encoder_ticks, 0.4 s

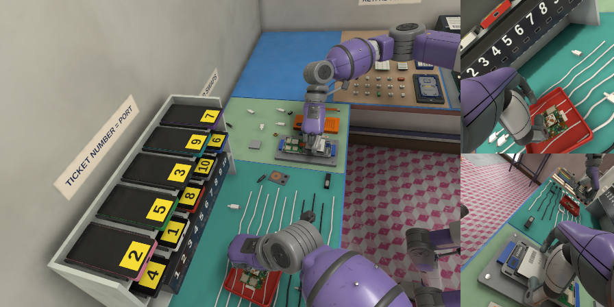R joints 103 57 -75 96 109 -66 -56, 503 -180 33, 0 0 -100, 6 100 0, 31, tips 16 15 109, 16 78 109, 7 45 64, -10 43 56. L joints 117 57 -89 95 67 -54 32, 619 243 62, 0 0 -100, -98 22 0, 12, tips 18 -28 107, 18 -66 108, 6 -44 74, -10 -40 66. Torso joints 335. Base. Camera 500 504 719, 28 -64 -71, -96 -25 -15
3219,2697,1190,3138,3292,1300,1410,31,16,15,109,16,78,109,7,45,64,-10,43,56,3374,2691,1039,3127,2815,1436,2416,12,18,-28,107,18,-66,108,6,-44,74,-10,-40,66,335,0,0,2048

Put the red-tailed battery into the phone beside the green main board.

3217,2695,1189,3139,3288,1303,1411,16,16,25,107,17,69,107,7,45,63,-10,43,56,3374,2691,1039,3127,2815,1436,2416,12,18,-27,106,18,-66,108,6,-44,75,-10,-40,66,335,0,0,2048
